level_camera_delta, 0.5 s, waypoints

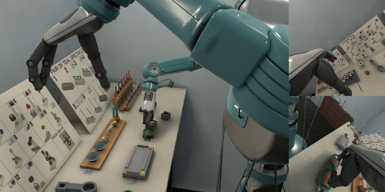R 24 568 989, 0 100 0, -21 0 -98, 22, tips 17 21 106, 17 73 107, 6 44 75. L -130 184 476, 0 100 0, 100 0 -4, 96, tips 15 12 123, 21 -106 124, 4 -106 125. Base. Camera 1361, 0 41 91, 100 -1 0

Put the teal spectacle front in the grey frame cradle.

R499524502t500499500i500499500m500500500 L500500500 B500500500
